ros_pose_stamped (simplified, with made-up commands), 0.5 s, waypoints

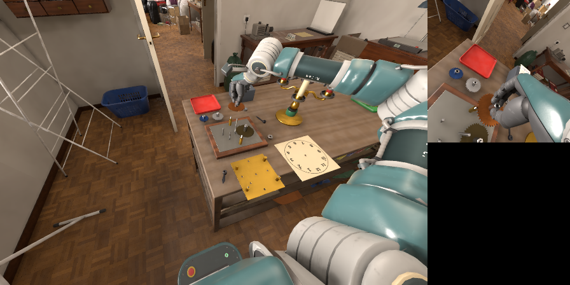R 577 -297 1007, -1 1 -100, 100 -8 -1, 7, tips 16 34 124, 24 55 125, 7 57 126, -10 43 56, -22 41 51. Base. Head -20 50. Camera 125 -31 1353, 60 -22 -77, -34 -94 0
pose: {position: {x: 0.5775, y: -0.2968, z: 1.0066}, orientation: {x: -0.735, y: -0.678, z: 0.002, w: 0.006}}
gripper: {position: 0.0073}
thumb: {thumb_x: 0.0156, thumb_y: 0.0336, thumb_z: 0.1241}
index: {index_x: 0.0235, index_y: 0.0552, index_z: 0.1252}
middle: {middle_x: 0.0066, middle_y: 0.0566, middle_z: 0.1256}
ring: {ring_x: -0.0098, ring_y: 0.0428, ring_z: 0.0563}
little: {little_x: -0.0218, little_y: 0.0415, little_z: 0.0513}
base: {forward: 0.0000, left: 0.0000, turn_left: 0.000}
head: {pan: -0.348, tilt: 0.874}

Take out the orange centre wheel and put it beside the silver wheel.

pose: {position: {x: 0.6584, y: -0.3283, z: 0.9368}, orientation: {x: -0.761, y: -0.648, z: 0.000, w: 0.003}}
gripper: {position: 0.0000}
thumb: {thumb_x: 0.0157, thumb_y: 0.0436, thumb_z: 0.1213}
index: {index_x: 0.0225, index_y: 0.0507, index_z: 0.1236}
middle: {middle_x: 0.0063, middle_y: 0.0509, middle_z: 0.1229}
ring: {ring_x: -0.0102, ring_y: 0.0425, ring_z: 0.0560}
little: {little_x: -0.0215, little_y: 0.0415, little_z: 0.0512}
base: {forward: 0.0000, left: 0.0000, turn_left: -0.001}
